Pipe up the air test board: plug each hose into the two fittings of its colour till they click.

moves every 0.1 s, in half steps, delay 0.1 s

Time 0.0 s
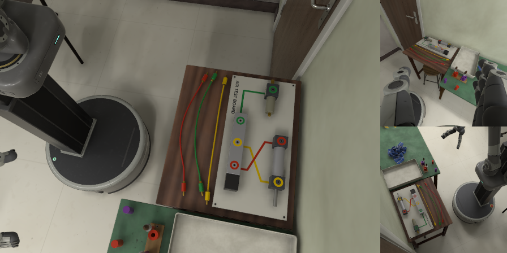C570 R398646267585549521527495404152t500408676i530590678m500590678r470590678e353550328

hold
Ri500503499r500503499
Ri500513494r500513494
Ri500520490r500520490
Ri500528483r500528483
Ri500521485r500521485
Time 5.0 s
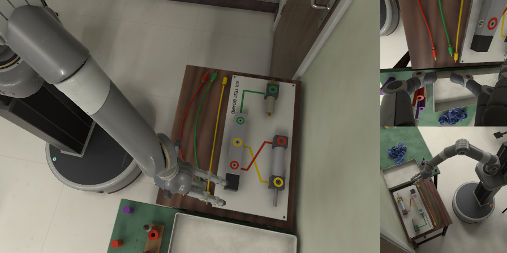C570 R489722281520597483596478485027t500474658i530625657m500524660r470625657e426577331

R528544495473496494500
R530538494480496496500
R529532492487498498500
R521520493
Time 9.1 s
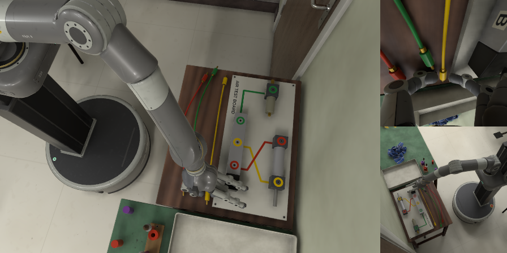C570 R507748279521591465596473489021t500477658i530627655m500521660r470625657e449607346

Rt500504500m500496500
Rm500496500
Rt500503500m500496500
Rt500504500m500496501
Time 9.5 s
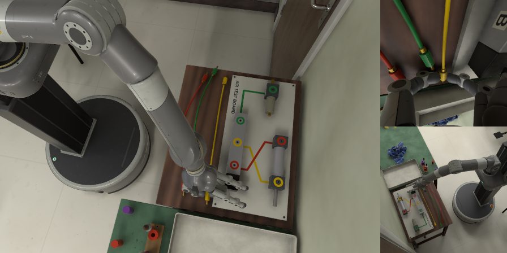C570 R507748279522591465596473489011t500482658i530627654m500516660r470625657e449607346

Rt500499499m500500501
Rt500506496i500494505m500489494r500498502
Rt500512492i500493506m500478485r500494505
Rt500517489i500493506m500472480r500492507
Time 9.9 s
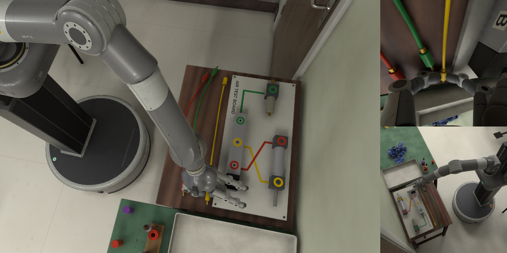C570 R507748279521591465596473489009t500483658i530627655m500515661r470625657e449607346

R498496501i500493506r500492506
R498486501t500519488i500493506m500471480r500492506
R501472497501504502500t500520487i500493506r500492506
R506456494503512501500i500492506r500492505
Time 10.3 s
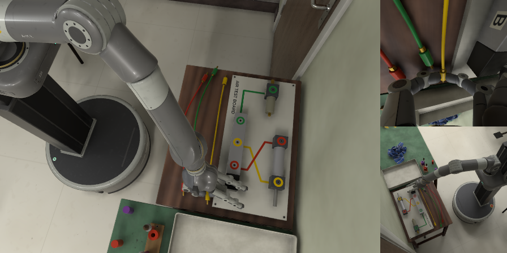C570 R508747279521591465596474489008t500482659i530623658m500514660r470615665e449606346

R516446490506518498500t500517489i500492506m500476485r500492505
R521442487508524497500t500514491i500492506m500481489r500492505
R522444484509530497500t500511493i500492505m500486493r500492505
R526448483509532495500t500512492i500492505m500485492r500493504
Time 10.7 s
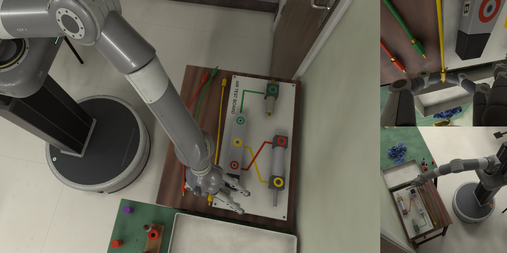C570 R510736277517592466593473475008t500482659i530613666m500514660r470605671e448601348

R526452483511534494500t500513491i500492505m500482489r500497502
R524454483511534494500t500515490i500492505m500479487r500499500
R525458485510534492500t500516489i500492504m500476484
R525462485508534493500t500518487i500492504m500474482r500501499
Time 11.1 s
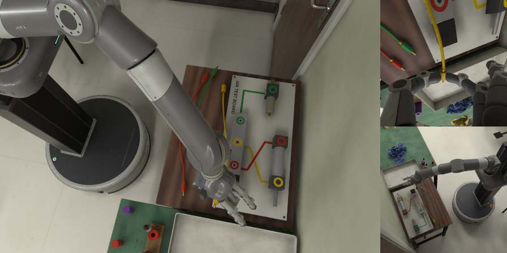C570 R516725273513594469582473450008t500483659i530603672m500514661r470600675e448601348

R523466488508534493500t500520486i500494503m500471480r500498500
R524470490509534490500r500497501
R521470488509534489500r500496501
R520474491507534489500r500497501
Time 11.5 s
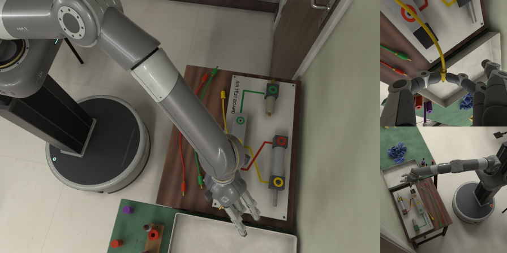C570 R521717271511596473564472428008t500483659i530595676m500514661r470597675e449604347

R520478495507534489500
R520482497509532489500
R520484497508532487500
R518486498506534485500
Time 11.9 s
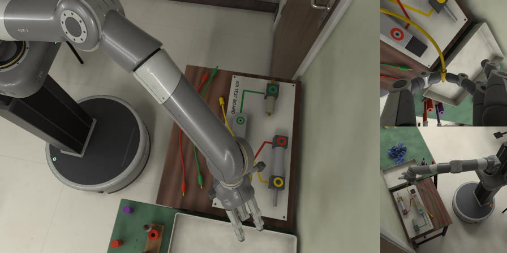C570 R525712270512596476541473413008t500483659i530595676m500514661r470595676e449606346

R518490504506534485500
R517492507506532485500
R517494507505530484500
R517496507504530482500
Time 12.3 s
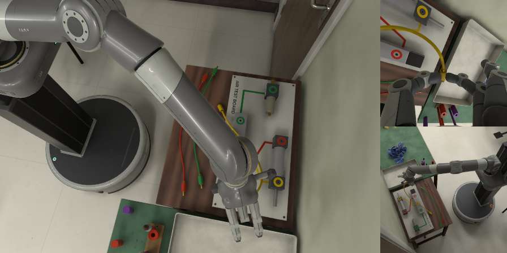C570 R530710270516596476514474404008t500483659i530595676m500514661r470595676e450607347

R518498509504532482500
R518498511504532482500t500518487i500499500m500474483
R519498513502530480500t500520485m500471480
R518500515499528477500
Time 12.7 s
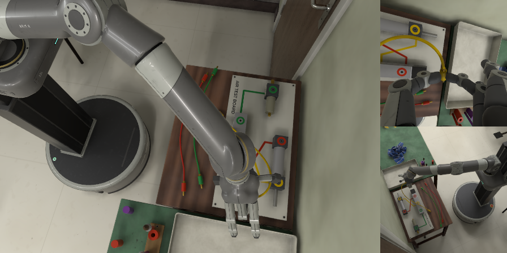C570 R534709272523594475487477403008t500483659i530595676m500514661r470595676e450606350

R520502514498528475500
R520504516498528475500t500518487m500474483r500499501
R521506518495526474500t500519486m500473481
R524508521493522473500t500517488m500475484
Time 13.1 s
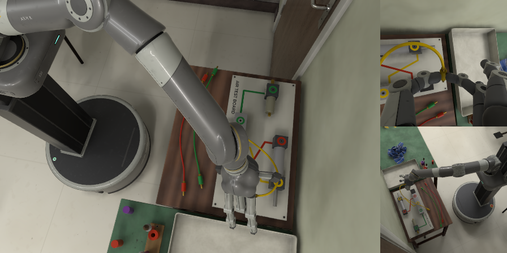C570 R538709275533589468463481409008t500483659i530594676m500514661r470595676e451604357

R525508523492518471500m500476485
R527510523492516469500t500515489i500499501m500479487r500499500
R525510523490512470500t500513491m500482490
R520510521489506474500t500511492m500485491r500499500
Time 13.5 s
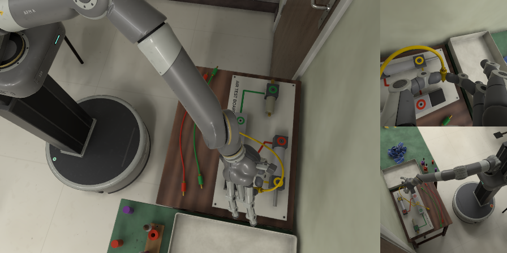C570 R544711279546578458446487417008t500483659i530594676m500514661r470594677e451602364

R518510515490502476500t500513491m500482489
R520510514490498476500t500514490i500501499m500478486r500501500
R525506517489494474500t500516489m500476484e480500412
R528506520490488472500t500518488m500472481e484514421
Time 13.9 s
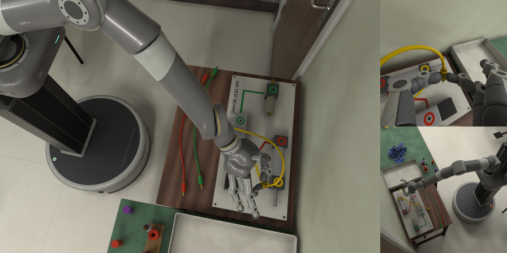C570 R549714283558565451442491419008t500483658i530593677m500515662r470593677e448599352

R529510522490482472500t500519487m500471479e485528419
R527514516492478471500e485540419
R527514512494476470500e487550424
R529514511495476474500m500470479e488554434
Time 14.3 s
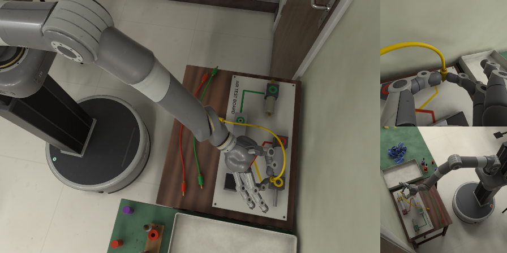C570 R555715288575547454450496414008t500483658i530594676m500515662r470594677e445604336

R530516507497480480500e491554448
R529518499497484486500
R527518493499488490500
R523516494
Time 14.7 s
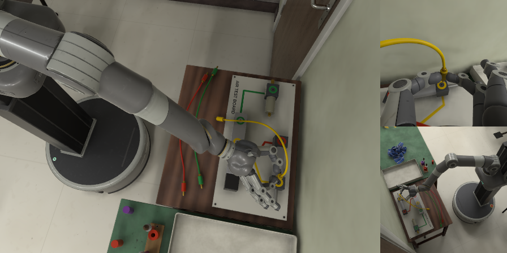C570 R562718289587533464462500407008t500484658i530594676m500515662r470594677e444615326

R511510494
R501502497498498501500t500517489m500473481
R497500499t500513491i500496502m500477485r500496501
R497500499500500500500t500510493i500495502m500483489r500495502
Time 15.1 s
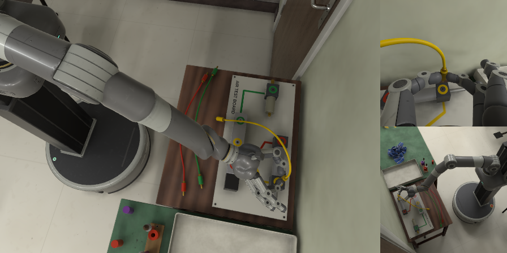C570 R566719289589531467465501406008t500484658i530594676m500515662r470594677e444620324

R500506500t500509494i500497501m500484490r500498501
R502522499501500504500i500501500r500501499
R504534499i500503499r500503499
R502536499499500503500
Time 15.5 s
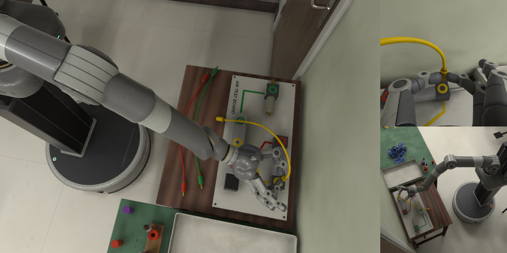C570 R566722289589532467465501406008t500484658i530591678m500515662r470591678e444622324

R500530500
R500522500
R500516500i500502499r500501499
R501512502
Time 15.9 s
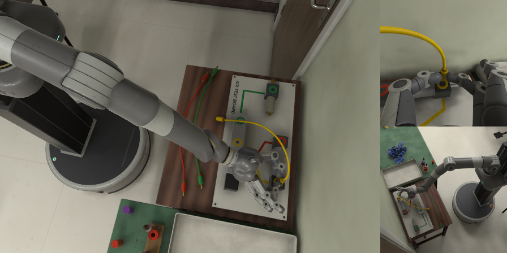C570 R566728288588533467465500406008t500484658i530593677m500515662r470593677e445628325

R500508500
R500506500
R500508500
R502508499
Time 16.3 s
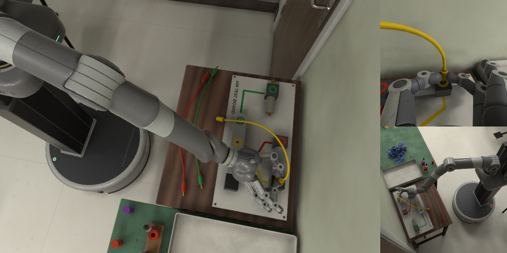C570 R566730288588533467465500406008t500484658i530594676m500515662r470594676e445630325

R502508499t500509495
R500506500t500511493m500480487
Rt500513492m500478485
Rt500514491m500475482
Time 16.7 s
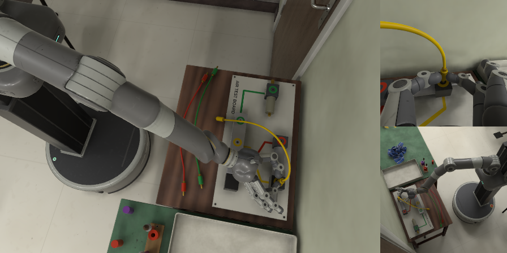C570 R566731288588533467465500406008t500484658i530594676m500515662r470594676e445631325

Rt500516490m500472480
R498506501t500518488m500469477
R500508500
R500512500503500501500
R500514500
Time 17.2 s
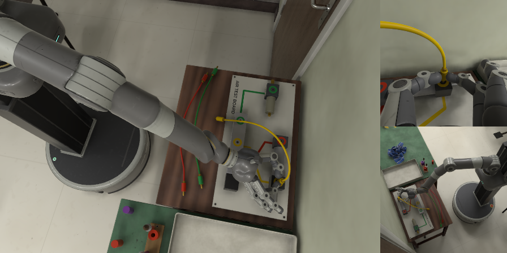C570 R566731288588533467465500406008t500484658i530594676m500515662r470594676e445631325

R500516500
R500514500
R498514501
hold
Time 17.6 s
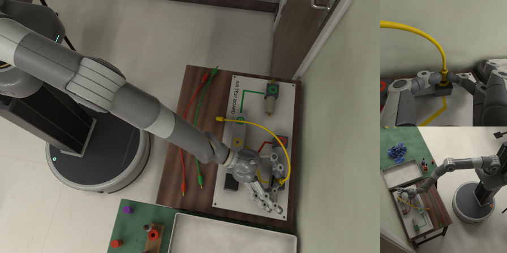C570 R566732288588533467465500406008t500484658i530594676m500515662r470594676e445632324

hold
R500514500
hold
R500516500
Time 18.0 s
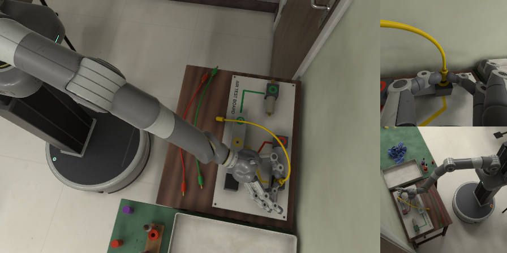C570 R566732288588533467465500406008t500484658i530594676m500515662r470594676e445632324

hold
R500514500
hold
hold
R498508501t500509495m500483490
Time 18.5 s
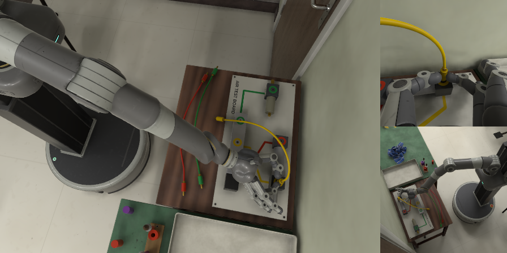C570 R566733288588533467465500406008t500484658i530594676m500515662r470594676e445633324

R498502501t500500501m500499500
Rt500498500m500501500
R500498500t500497500m500503500
R504488499t500495500m500505500
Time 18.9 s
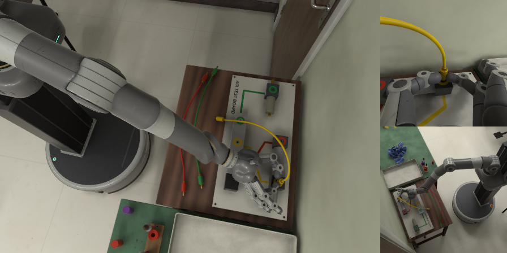C570 R566733288588534467465501406009t500483658i530594676m500515662r470594676e445632324

R509476495i500509496m500506499r500509496
R513478494i500517491m500503499r500516491
R513484494t500499499i500517490r500517491
R508492497i500516489m500499499r500516490
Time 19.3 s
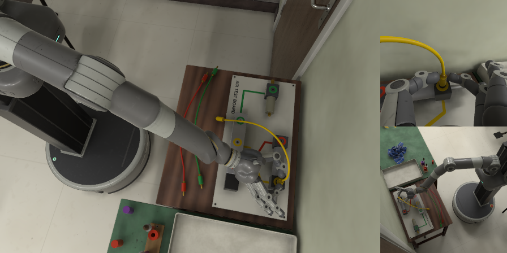C570 R568729287588534467465500406018t500479658i530606671m500520661r470605671e445630324

Ri500514489r500513491
R500500500i500511492r500511491
Ri500507495r500508494
Rt500504500i500503497m500495499r500505496
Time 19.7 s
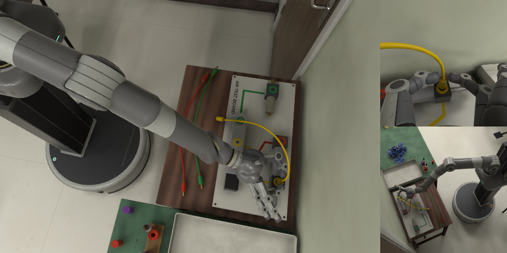C570 R569728287588534467465500406018t500479657i530623658m500520661r470621660e445630325

R502502499
R504502501t500504501m500495500
R504500501t500500501m500495500
Rt500499500m500499500
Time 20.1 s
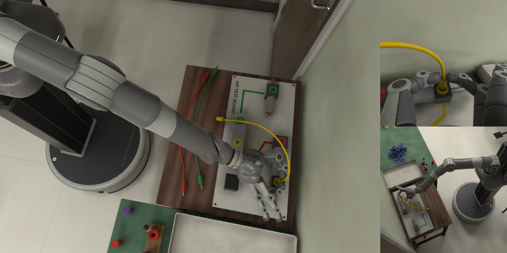C570 R569728287588534467465500406010t500482658i530620661m500515660r470625657e446630325

R500500500t500505496i500503497m500490494r500498502
R500502500t500513492i500499500m500480487r500494505
R498506501t500517489i500496503m500474482r500491508
R498510501t500517491i500495504m500474483r500492507
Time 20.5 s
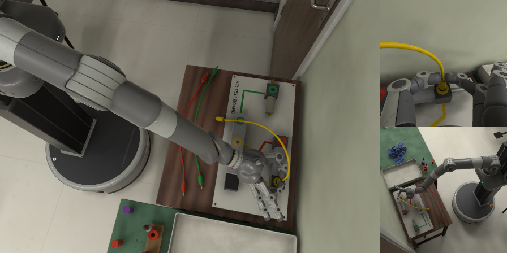C570 R570728287588534467465500406005t500483656i530616665m500512658r470621660e446630325

R498516501i500496503r500492506
R498522501i500498502r500492506
R498530501t500516491i500498501
R498536501501500502500i500498501r500498501
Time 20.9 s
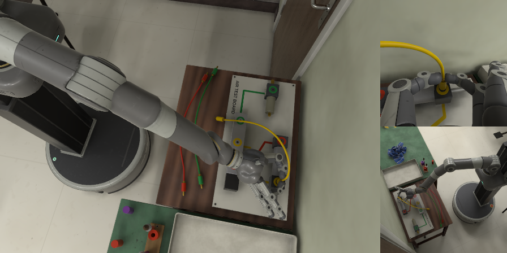C570 R570729287589533467465500406004t500484656i530610669m500511658r470609669e446631325

R496540501
R496546501
R496548501t500516491r500497502
Ri500504497r500495503
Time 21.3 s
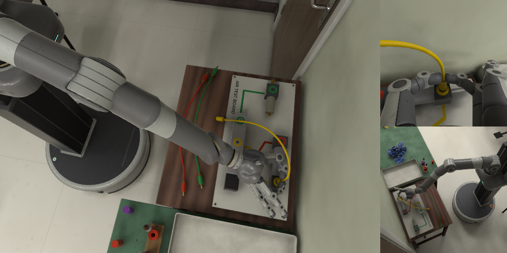C570 R570729287589532467465500406004t500485655i530604673m500512658r470608670e446633325

hold
hold
R498548501
R500552500r500498501
R500556500
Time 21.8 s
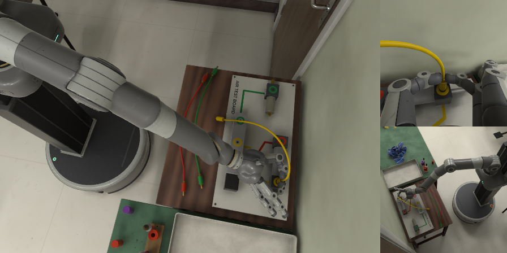C570 R570729287589533467465500406004t500485655i530602674m500512657r470603673e446633325

R500560500
hold
Rt500516493r500498501
hold
hold
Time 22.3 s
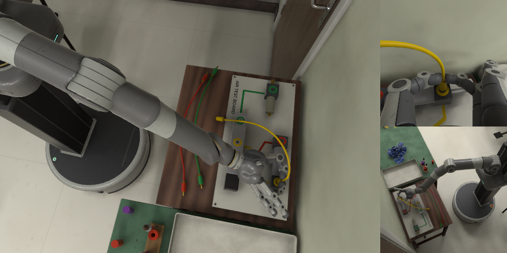C570 R570729287589532467465500406003t500485655i530602674m500512657r470600674e446634325

R494560500
R489558504
R489556504
hold
R492550503
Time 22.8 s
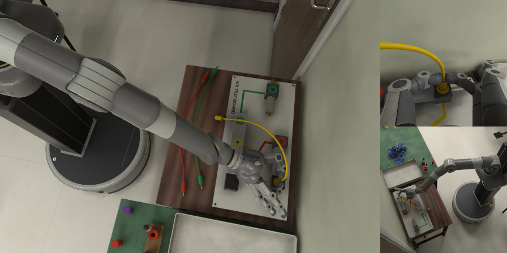C570 R570730287589533467465500406004t500485655i530602674m500512657r470600674e446634325

hold
hold
hold
hold
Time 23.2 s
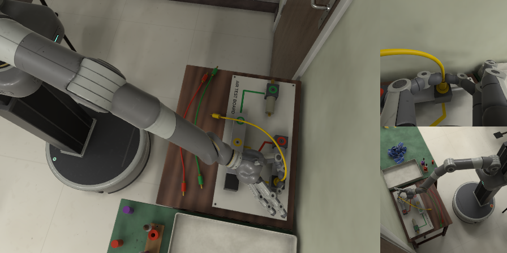C570 R569730287589532467465500406004t500485655i530602674m500512657r470600674e446634325

hold
hold
R496528501
R498506501e503486508
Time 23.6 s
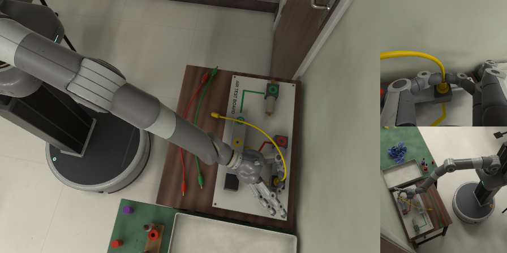C570 R569730287589532467465500406004t500485655i530602674m500512657r470600674e446634325

R500500500e503488508
R500496500
R499502498
R501508497t500514492i500505497m500477486r500498501
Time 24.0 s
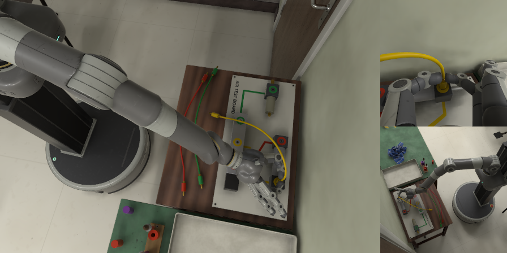C570 R569730287588534467465500406004t500485656i530602674m500512659r470600674e446631326

R499510498t500511495i500504497m500482490r500497501
Rt500512494i500505497m500480489
Rt500513493m500478487
Rt500515491m500475484r500498501
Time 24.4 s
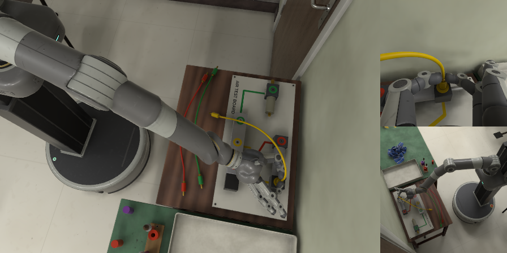C570 R569730287588533467465500406004t500485657i530602674m500512659r470597676e446632325

Rt500516491i500503498
R502506499t500510494i500506496m500482489r500506497
R500502500t500498499i500510493m500499497r500517490
R500500500t500490501i500517487m500511501r500526483
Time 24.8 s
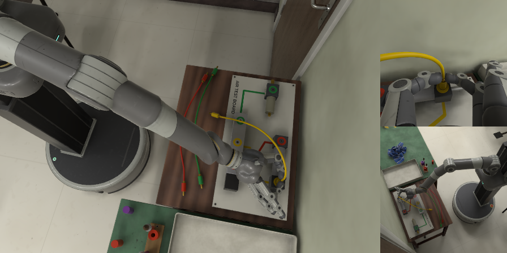C570 R569730287588534467465500406004t500485657i530608670m500512659r470599675e446631326

R496500501t500489501m500513501r500521485
R483496506t500489502m500513502r500513490
R468490511t500495501i500505496m500505501
R455486517
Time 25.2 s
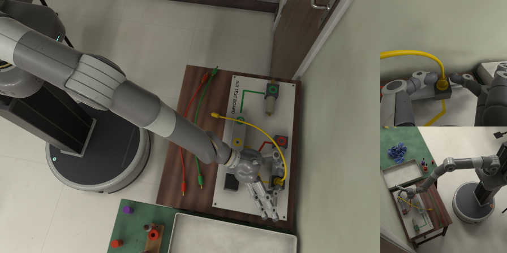C570 R567729288588534467465500406028t500474658i530622659m500525660r470624658e446629325

R450484519t500501500
R466488512t500501500m500499500
hold
hold
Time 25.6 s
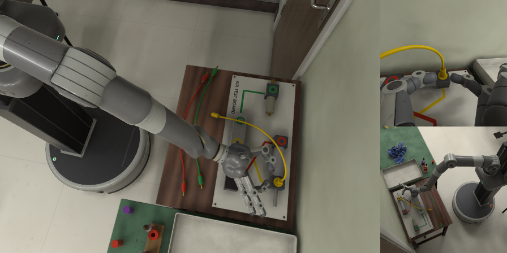C570 R558726291588534467465500406027t500474658i530625657m500524660r470625657e443621323

hold
R480500505
R459500510
R441500512
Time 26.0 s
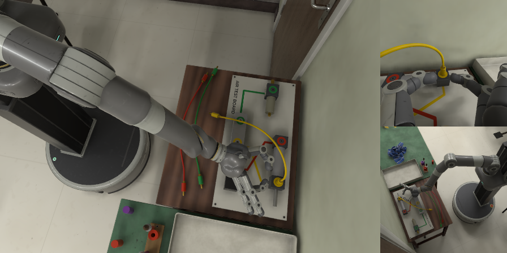C570 R556726292588534467465500406027t500474658i530625657m500524660r470625657e443620322

R429500516
R417502522e482470485
R408500527500502500500
R414500546499510503500
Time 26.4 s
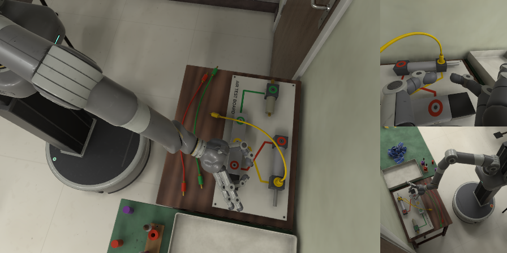C570 R539726296588534467465500406027t500474658i530625657m500524660r470625657e439613319

R426500563499518504500
R444500576502524512500
R456500574505526521500
R466500567511524526500
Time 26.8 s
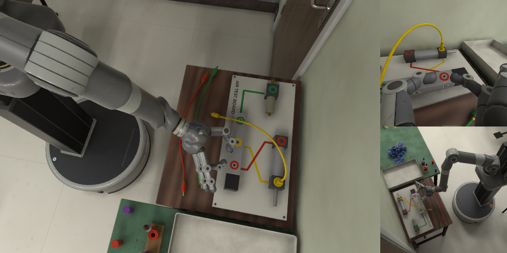C570 R523726310580540456452498412027t500474658i530625657m500524660r470625657e438607322

R474500560513522527500
R481502551515520526500
R486502547516518528500
R490500544519516530500
